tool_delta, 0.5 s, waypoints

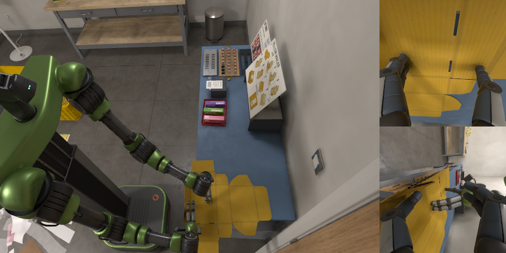R -102 1278 321, -1 35 94, 0 -94 35, 82, tips 0 -50 146, 12 49 147, -12 49 147. L -9 1337 455, 13 99 -1, 5 1 100, 126, tips 0 75 145, 12 -75 146, -12 -75 146. Base. Camera 2155, -7 83 55, 100 9 0

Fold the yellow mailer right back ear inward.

R461493404500485505501t500500499i500500500m500500500 L504503508497500501491t500498501i500520506m500501500 B500500500
